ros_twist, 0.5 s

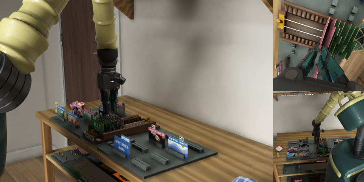R 687 -70 103, 0 0 -100, -93 36 0, 13. Camera -486 -1029 541, 80 56 -24, 57 -82 -2

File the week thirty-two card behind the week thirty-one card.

twist: {linear: {x: -0.021, y: -0.123, z: 0.106}, angular: {x: 0.00, y: 0.00, z: 0.00}}
gripper: {position: 0.024}
